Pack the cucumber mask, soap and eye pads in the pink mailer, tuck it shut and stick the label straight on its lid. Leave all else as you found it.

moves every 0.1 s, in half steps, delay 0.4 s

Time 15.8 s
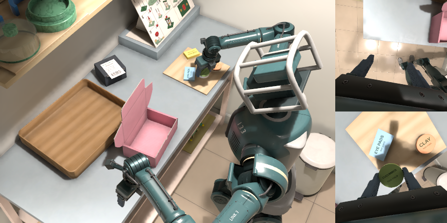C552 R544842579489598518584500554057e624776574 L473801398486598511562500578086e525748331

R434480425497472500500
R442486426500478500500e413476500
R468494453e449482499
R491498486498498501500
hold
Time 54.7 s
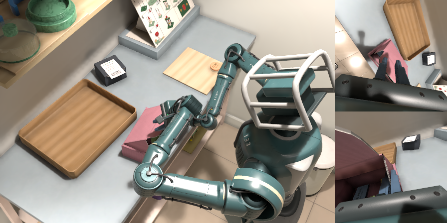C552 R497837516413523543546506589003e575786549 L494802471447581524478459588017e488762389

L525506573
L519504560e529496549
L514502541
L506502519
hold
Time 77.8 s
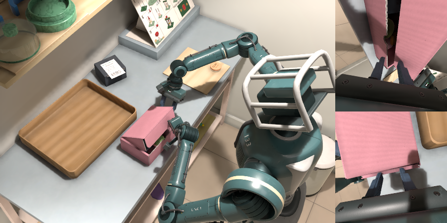C552 R502844521477592469419499559044e585775554 L510840496478571567450433554033e508824389

hold
hold
hold
R505496503
R506474508
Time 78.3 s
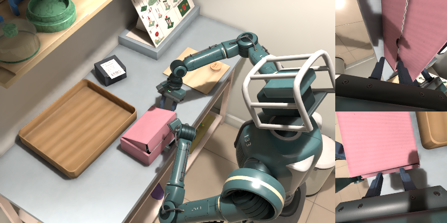C552 R502844521477592469419499559044e585775554 L512845494485577562443443559033e508824390

R501444504 L498502501
R497432497
R483442483502500499500
R469458466e461476485
R458480454503500497500e447478477
R457500450505498496500e440494472
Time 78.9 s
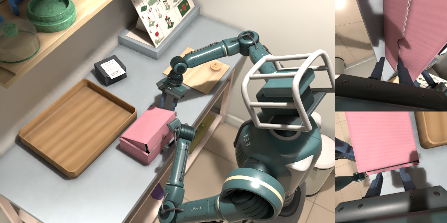C552 R503836522478593470419500559044e586772555 L512845495485578561443443559033e508824390

R472520458503498497500e459504480
R494532471e482512491
R507538484e496514498
R511538488500500500500e501514502 L502500499
R509538492 L509500492
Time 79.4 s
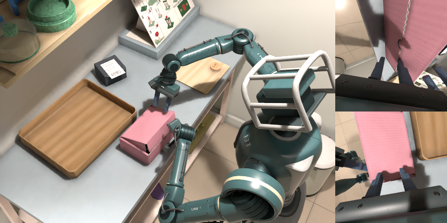C552 R494829513480594472419500558044e576768550 L512845495485578561443443559033e508825390

R507536496 L520496486
R506534498 L530492480
R506528498 L533486477
R503516497 L523490483
R502508499
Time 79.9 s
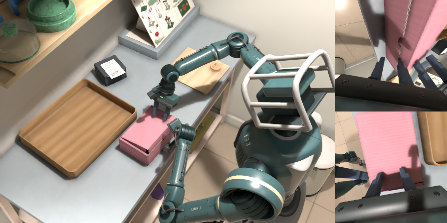C552 R495838508481594473419500558044e574772549 L513845494486578561443443559033e508824390

hold
hold
hold
R500484500 L500476500
R500460503 L497452500498502501500e482478516
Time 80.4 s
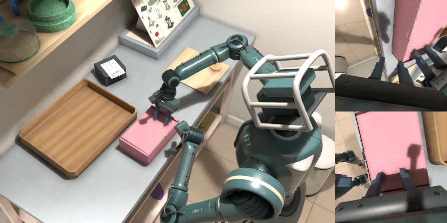C552 R496844507480594473419500558044e574774549 L519843490485578561443443559033e509826388

R493442511505504503500 L490442495495510504500e470464515
R487442524514510504497 L478440490494518508500e465458506
R476458546525518508500 L465456483492528512500e464458488
R468478564536526512500 L454478476490538516500e464458473
R466492571541530515500 L448492476487542519500
R464498575543530516495e480474486 L447496474487542519500
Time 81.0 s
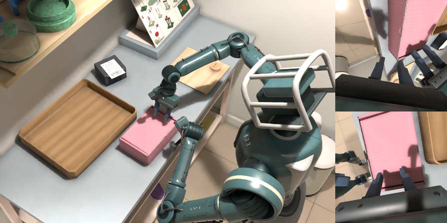C552 R495835509479595476420497560042e575769550 L518833489487579560447443563033e504819390

R465498577544530515500 L447498474487542519500
R467498575544530515500 L446498473486544520500
R468498577543530513500 L446498473486544520500
R470496576541530515496 L446498473487542519500
R468494574543530516500 L447498471487544519500
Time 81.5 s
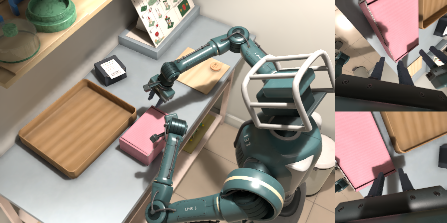C552 R487830525467594512437469571036e572762548 L506828483494583556480444580033e497810384

R470494570543530513500 L447498471487544519500
R477496559536526512500e458512462 L446498473487544519500
R483498545526518509500 L444498471487544522500
R491498523515510506500 L446498473487542522500
R498500507 L446498473486542520500
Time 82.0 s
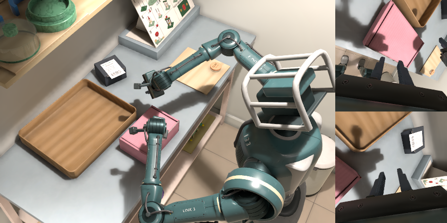C552 R478829546465574558465433565032e562762541 L491827475499589546525455586033e492801378

L446496473487544519500
L443498473487544519500
L443498473487542522500
L447496474488542520500
L454496476489538518500
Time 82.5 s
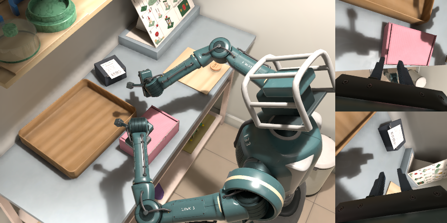C552 R474828556471558576479418554032e555765534 L476827468498594535565474571033e489794376

L460498481490530513500
L478500490494518508500
L493500498
hold
hold
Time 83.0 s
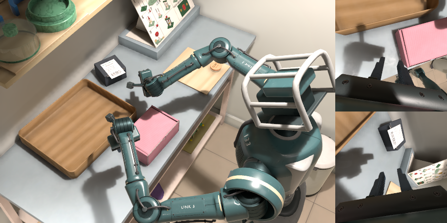C552 R474828556471558576479418554032e555765534 L461826460493596526591496541033e488788376

L500500500
B501497502
B502491506
B503485511
B504480515
B506475519
